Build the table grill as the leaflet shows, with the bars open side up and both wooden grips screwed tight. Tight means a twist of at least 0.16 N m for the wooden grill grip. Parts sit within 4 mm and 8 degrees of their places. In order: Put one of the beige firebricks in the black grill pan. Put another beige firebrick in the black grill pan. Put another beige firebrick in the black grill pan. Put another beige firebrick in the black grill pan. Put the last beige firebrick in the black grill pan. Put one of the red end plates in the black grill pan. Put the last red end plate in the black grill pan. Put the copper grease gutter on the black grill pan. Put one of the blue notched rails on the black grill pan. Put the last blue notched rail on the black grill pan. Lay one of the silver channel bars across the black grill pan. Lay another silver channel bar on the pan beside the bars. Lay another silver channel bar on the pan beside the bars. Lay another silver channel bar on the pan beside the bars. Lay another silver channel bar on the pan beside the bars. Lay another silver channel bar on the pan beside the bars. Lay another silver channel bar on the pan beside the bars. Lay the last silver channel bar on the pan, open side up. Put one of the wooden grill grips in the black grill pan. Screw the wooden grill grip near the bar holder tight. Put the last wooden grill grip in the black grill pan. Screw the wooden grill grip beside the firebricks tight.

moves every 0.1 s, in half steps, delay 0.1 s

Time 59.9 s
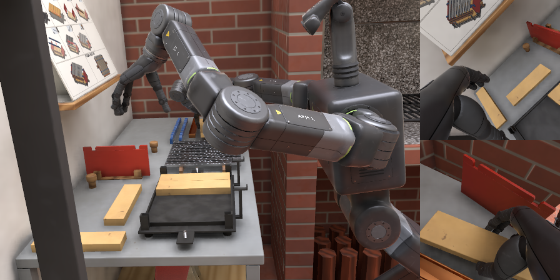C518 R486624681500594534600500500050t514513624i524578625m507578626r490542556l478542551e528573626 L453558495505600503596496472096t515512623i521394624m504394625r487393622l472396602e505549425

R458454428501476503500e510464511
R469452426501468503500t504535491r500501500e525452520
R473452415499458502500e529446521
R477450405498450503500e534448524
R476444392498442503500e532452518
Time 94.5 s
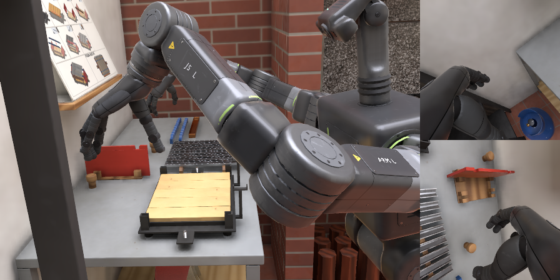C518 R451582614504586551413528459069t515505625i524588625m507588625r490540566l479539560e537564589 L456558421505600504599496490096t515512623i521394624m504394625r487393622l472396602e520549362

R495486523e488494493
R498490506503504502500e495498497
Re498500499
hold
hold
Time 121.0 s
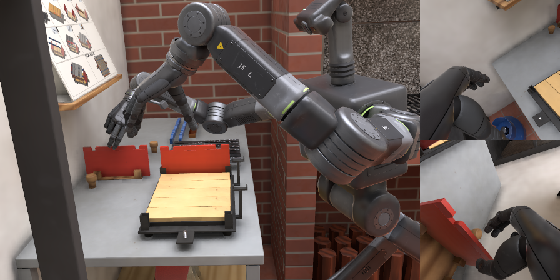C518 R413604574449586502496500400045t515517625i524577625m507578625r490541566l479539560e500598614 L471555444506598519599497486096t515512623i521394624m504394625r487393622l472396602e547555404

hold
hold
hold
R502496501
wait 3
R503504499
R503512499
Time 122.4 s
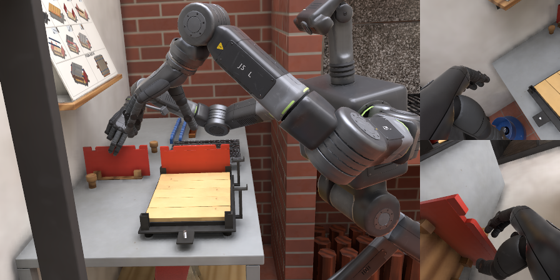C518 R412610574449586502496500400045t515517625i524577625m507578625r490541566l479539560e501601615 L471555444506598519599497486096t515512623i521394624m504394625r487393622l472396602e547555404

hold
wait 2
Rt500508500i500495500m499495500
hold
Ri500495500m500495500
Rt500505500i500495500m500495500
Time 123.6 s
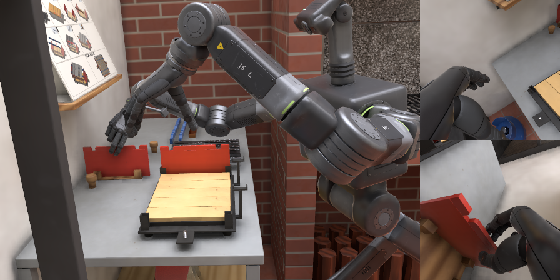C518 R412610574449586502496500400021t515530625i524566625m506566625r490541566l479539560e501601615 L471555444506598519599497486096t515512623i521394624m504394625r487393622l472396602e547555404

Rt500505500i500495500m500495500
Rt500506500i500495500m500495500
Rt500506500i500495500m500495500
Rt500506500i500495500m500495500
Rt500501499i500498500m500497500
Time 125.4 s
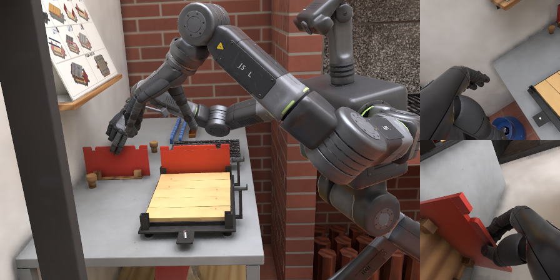C518 R412611574449586502496500400003t515540625i524558625m506558625r490541557l479541551e501601615 L471555444506598519599497486096t515512623i521394624m504394625r487393622l472396602e547555404

hold
R503488499r500502499l500501500
R503480499
R501462498
R504448498
R510432495
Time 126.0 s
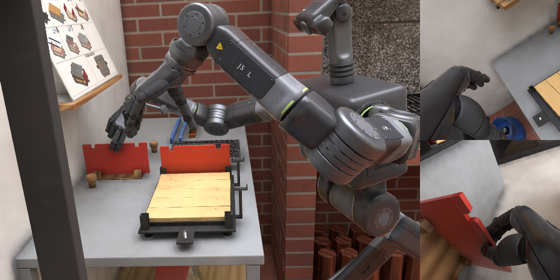C518 R412605574449586502496500400003t515540625i524558625m506558625r490543556l478542551e500599615 L470555445506598519599497486096t515512623i521394624m504394625r487393622l472396602e547555404

R517428492
R532422483
R550420473
R574414462
R588412454e501476510
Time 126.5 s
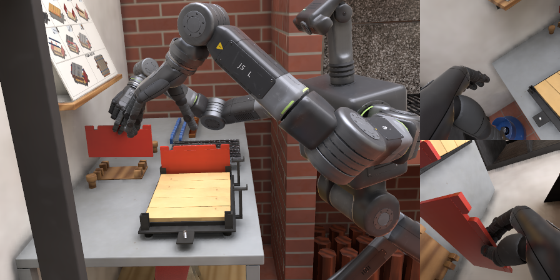C518 R419590570448586502496500400003t515540625i524558625m506558625r490543556l478542551e498594615 L471555444506598519599497486096t515512623i521394624m504394625r487393622l472396602e547555404

R597412448
R599414444
R598424439
R599432430
R600446421e478470474
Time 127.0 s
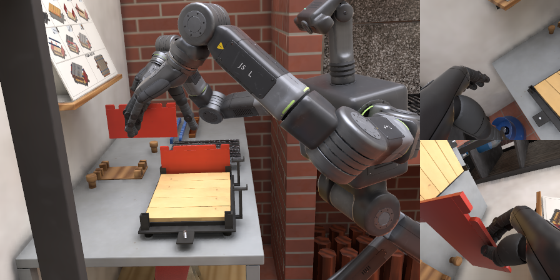C518 R442570557448586502495500400003t516540625i524558625m506558625r490543556l478542551e497588615 L471555444506598519599497486096t515512623i521394624m504394625r487393622l472396602e548555404

R601456415e481460478
R600464412e480454476
R603466409e477446469
R601468408e476440459
R600468409e477430450
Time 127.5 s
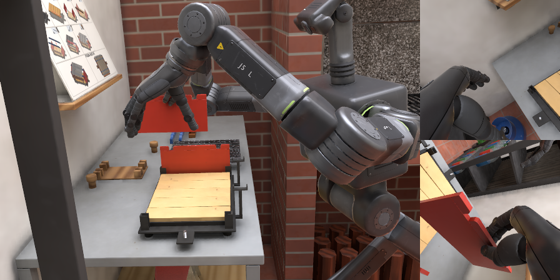C518 R467561536448586502495500400003t516540625i524558625m506558625r490543556l478542551e492578609 L471555444506598519599497486096t515512623i521394624m504394625r487393622l472396602e547555404

R600468409e478426441
R600470409e482420434
R595472409e486420420
R587480411e495420429
R563502412e498442432
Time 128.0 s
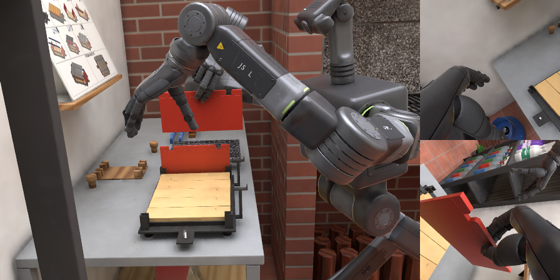C518 R491555513449586503496500400003t516540625i524558625m506558625r490543556l478542551e488559594 L471555444506598519599497486096t515512623i521394624m504394625r487393622l472396602e547555404

R533526417
R496556420
R468576423
R454590423
R450594426e486574458
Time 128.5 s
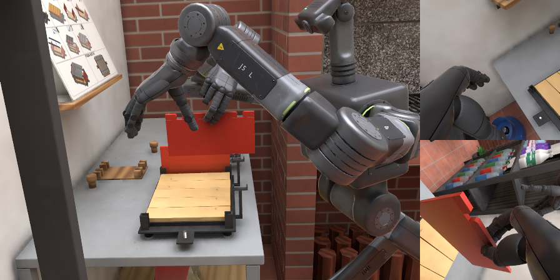C518 R491570490449586503495500400003t516540625i524558625m506558625r490543556l478542551e485559577 L471555444506598519599497486096t515512623i521394624m504394625r487393622l472396602e547555404

R448592429e490576460
R445586437
R450572452
R458560469
R474540486
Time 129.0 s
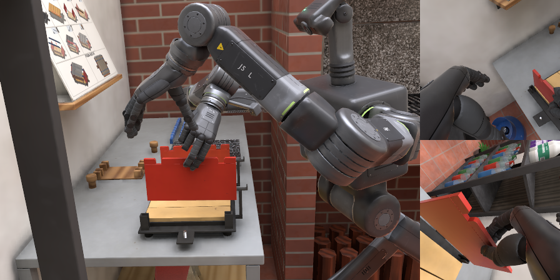C518 R479591476449586503495501400003t516540625i524558625m506558625r490543556l478542551e483574569 L471555444506598519599497486096t515512623i521394624m504394625r487393622l472396602e547555404

R486522496
R496508502
hold
hold
hold
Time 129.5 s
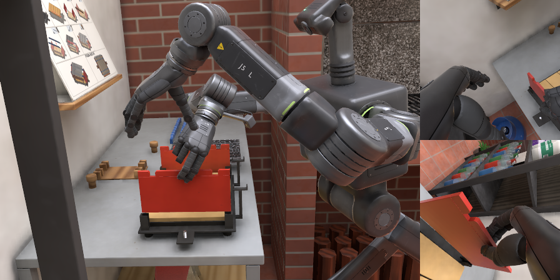C518 R477594475449586502496500400003t516540625i524558625m506558625r490543556l478542551e484576570 L471555444506598519599497486096t515512623i521394624m504394625r487393622l472396602e547555404

hold
hold
R501496506
hold
hold
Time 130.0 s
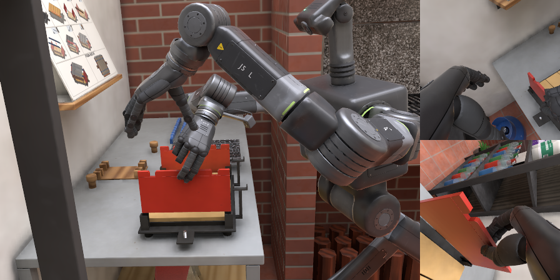C518 R477594475449586502496500400003t516540625i524558625m506558625r490543556l478542551e484576570 L471555444506598519599497486096t515512623i521394624m504394625r487393622l472396602e547555404

hold
R503494502501500503500
R503494502500500504500
R503498502500498504500
R505502503500498504500
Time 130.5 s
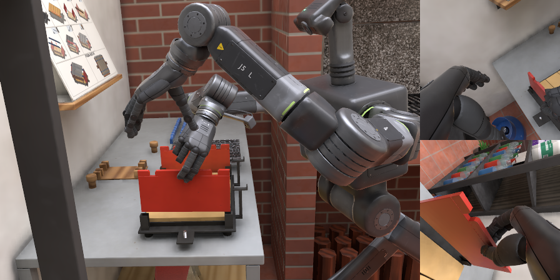C518 R477594475447585502496500400003t516540625i524558625m506558625r490543556l478542551e484576570 L471555444506598519599497486096t515512623i521394624m504394625r487393622l472396602e547555404

R506504502500498504500
R506502502500500504500
R506502502
R505500503500500500500
R501500503500500496500
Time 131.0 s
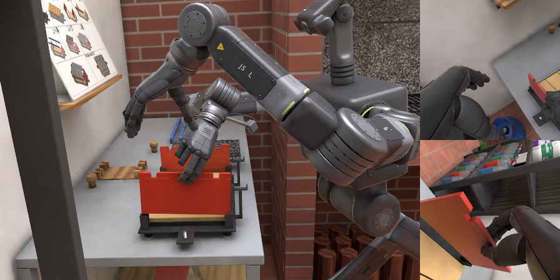C518 R478596475445584502497500400003t516540625i524558625m506558625r490543556l478542551e484577570 L471555444506598519599497486096t515512623i521394624m504394625r487393622l472396602e547555404

R498502503499500494500
R496502502499500494500t500518493m499490495
R498500503
R499496502499500497500
hold
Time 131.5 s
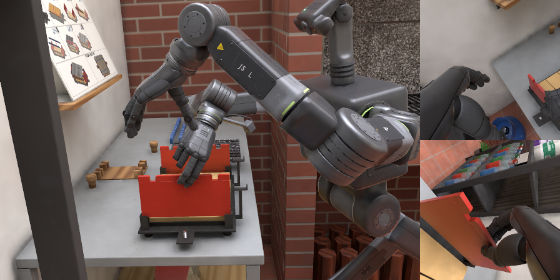C518 R477598475448586502497500400003t515540625i524558625m506558625r490543556l478542551e484578571 L471555444506598519599497486096t515512623i521394624m504394625r487393622l472396602e547555404

hold
hold
R503506502
R503518502
R502530504
R502534504
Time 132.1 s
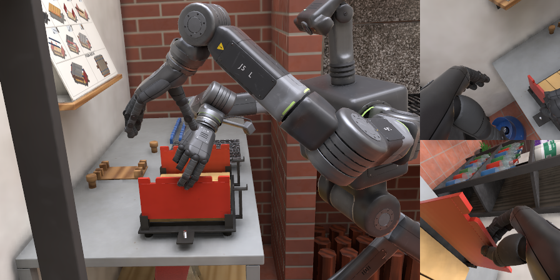C518 R477601475449586501497500400003t515540625i524558625m506558625r490543556l478542551e484581571 L471555444506598519599497486096t515512623i521394624m504394625r487393622l472396602e547555404

R502528504
R503516502
R502504501
hold
hold
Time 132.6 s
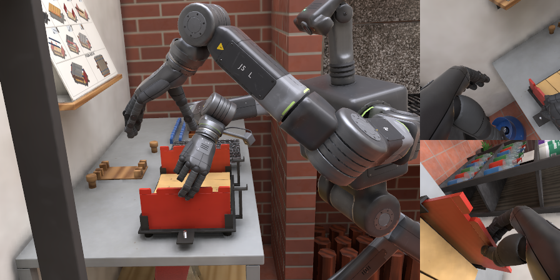C518 R477606475449586501497500400003t515540625i524558625m506558625r490543556l478542551e484584572 L471555444506598519599497486096t515512623i521394624m504394625r487393622l472396602e547555404

R501500503t500509497i499495499m500495498
Rt501500500i501500500m500499500
Rt500499500i500501500m500501500
Rt500499500i500502500m500502500
Rt500499500i499502500m500503500
Rt500498500i500503500m500503500
Rt500490500i500508500m500508500r500499504l500499501
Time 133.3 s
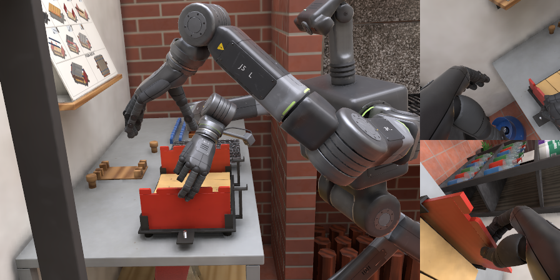C518 R477606475449586501497500400008t515537625i524560626m506560626r490543556l478542551e484584572 L471555444506598519599497486096t515512623i521394624m504394625r487393622l472396602e547555404

Rt500485500i500513500m500512500l501498505
Rt500485500i500513500m500512500r500497504l500499504
Rt500491499i500507500m500506500r500499505l500499503
Ri500501500r500499505l500500502
Rr500500504
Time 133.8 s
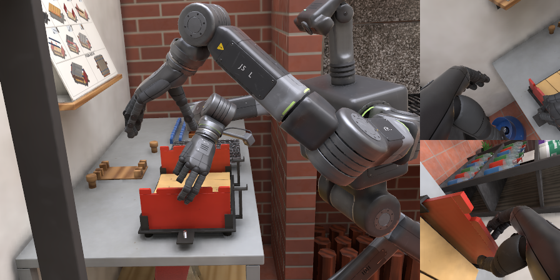C518 R477606475449586501497500400038t515521625i524575626m506574626r490540561l478540555e484584572 L471555444506598519599497486096t515512623i521394624m504394625r487393622l472396602e547555404

Rl501500502
Rr500500501
Rr500500501l500500502
hold
R503494502
R503488502l501499501
R502472501
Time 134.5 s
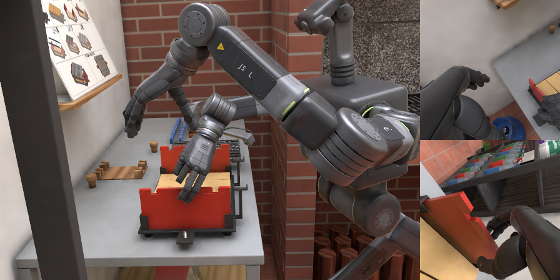C518 R477606475449586501497500400038t515520624i524574626m506574626r490540566l478539559e484584572 L471555444506598519599497486096t515512623i521394624m504394625r487393622l472396602e547555404

R502452501
R498428506
R499410513500502500500e498444496
R495406535498506499500e499442516
R489416562498512496500
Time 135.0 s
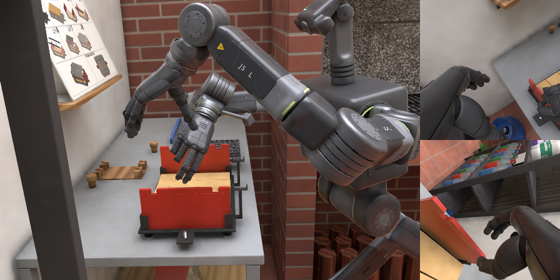C518 R476591477449586502496500400038t515520624i524574626m506574626r490540566l479539560e484576571 L471555444506598519599497486096t515512623i521394624m504394625r487393622l472396602e547555404

R482438593496516495500
R475458619494520494500
R471474636494524494500
R473480641494524494500
R473480641494524494500
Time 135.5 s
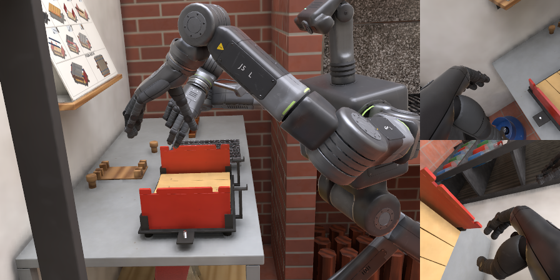C518 R470579506454588506478495403038t515520624i524574626m506574626r490540566l479539560e487571595 L471555444506598519599497486096t515512623i521394624m504394625r487393622l472396602e548555404

R473480641493524493500
R473480641493526493500
R472480638493526493500e564500609
R473480637494524494500e571498601
R472480638493524496500e578498594
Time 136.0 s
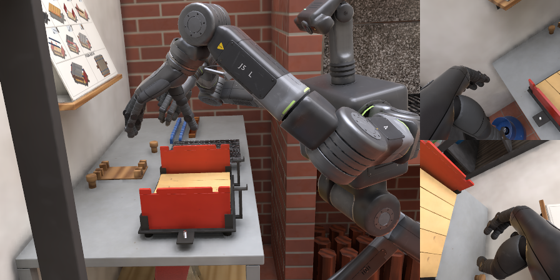C518 R464575537460591509460491409038t515520624i524574626m506574626r490540566l479539560e498573619 L471555444506598519599497486096t515512623i521394624m504394625r487393622l472396602e547555404

R474480635493524496500e580498583
R477482623493522496500
R482484600495518497500
R488490568497514498500
R492492540
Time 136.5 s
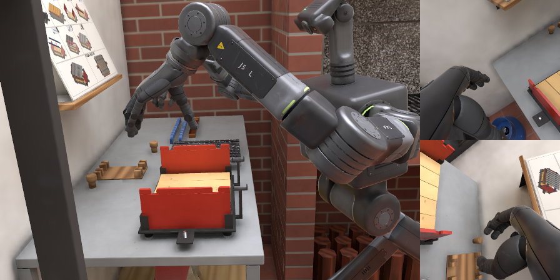C518 R458571567464593510444487418038t515520624i524574626m506574626r490540566l479539560e516572638 L471555445506598519599497486096t515512623i521394624m504394625r487393622l472396602e547555404

R498496515
hold
R503498499
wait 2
Re493510496
Re484518488
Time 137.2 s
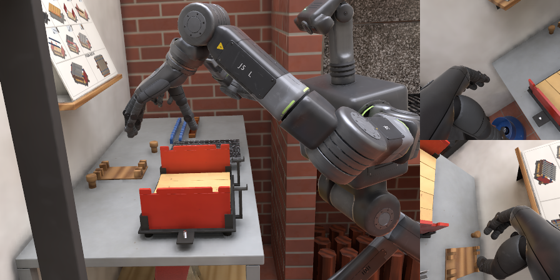C518 R457571571465593511442487419038t515520624i524574626m506574626r490540566l479539560e519572640 L471555444506598519599497486096t515512623i521394624m504394625r487393622l472396602e547555404

Re479530484
Re475534480
Re473538476
Re470540472
Re467540465
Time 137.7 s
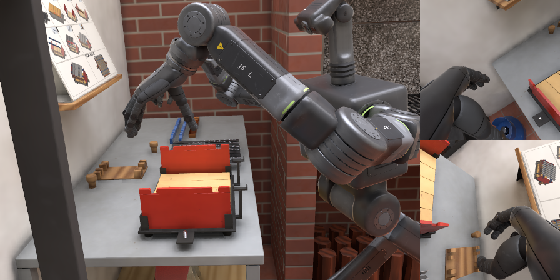C518 R457571571465593510442487419038t515520624i524574626m506574626r490540566l479539560e513581635 L471555444506598519599497486096t515512623i521394624m504394625r487393622l472396602e547555404

Re471536467
hold
hold
hold
R505500515498504499500
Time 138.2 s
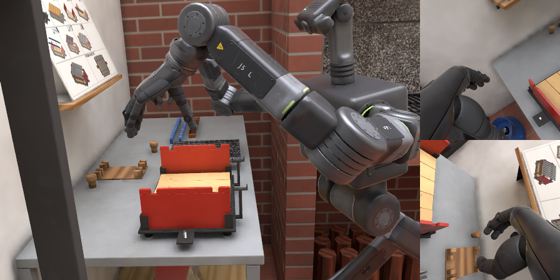C518 R457571571465593511442487420038t515520624i524574626m506574626r490540566l479539560e510585631 L471555444506598519599497486096t515512623i521394624m504394625r487393622l472396602e547555404

R506504535498508499500
R511512569498514496500
R513518591496518495500e588490567
R516520595494520494500e587494557
R514520587496518495500e566516537
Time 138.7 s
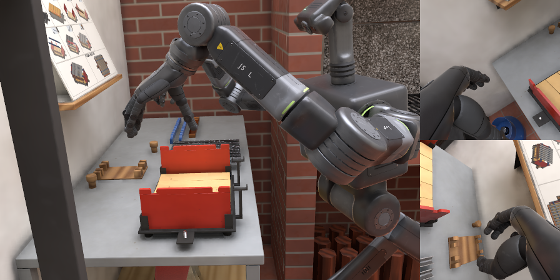C518 R459574585469594512434487426038t515520624i524574626m506574626r490540566l479539560e525584643 L471555444506598519599497486096t515512623i521394624m504394625r487393622l472396602e547555404

R512520578498516496500e534544510
R511528592496518495500e515572491
R514534613494524494500e518584483
R518544629493526493500e528580485
R519546635493528493500e543556496
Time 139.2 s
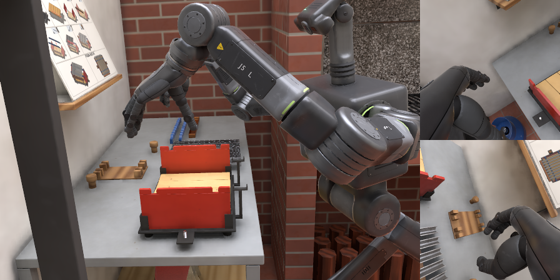C518 R461581609474596511422486439038t515520624i524574626m506574626r490540566l479539560e532601642 L470555444506598519599497486096t515512623i521394624m504394625r487393622l472396602e547555404

R519548635494528491500e549538505
R518546632495528492500e548526507
R518546629494526494500e537526502
R518548629493526496500
R517550631493526496500
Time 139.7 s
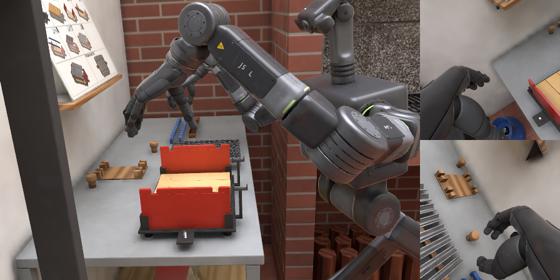C518 R466592643481598510410487459038t515520624i524574626m506574626r490540566l479539560e542609642 L471555444506598519599497486096t515512623i521394624m504394625r487393622l472396602e547555404

R517552631493526496500
R518552629493526496500
R518554629490528496500
R518556629492528497500
R517558627492526497500
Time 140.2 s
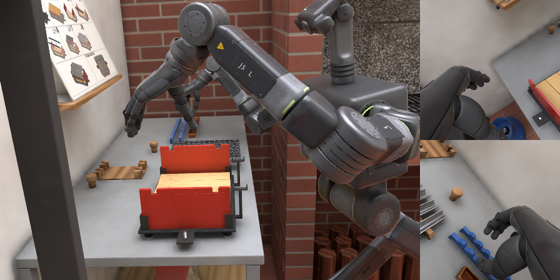C518 R469604672486599506403487479038t515520624i524574626m506574626r490540566l479539560e544610643 L471555445506598519599497486096t515512623i521394624m504394625r487393622l472396602e547555404

R517560627494524498500
R516564621494524498500
R514562601494522498500
R511558576496518500500
R508546548498510499500
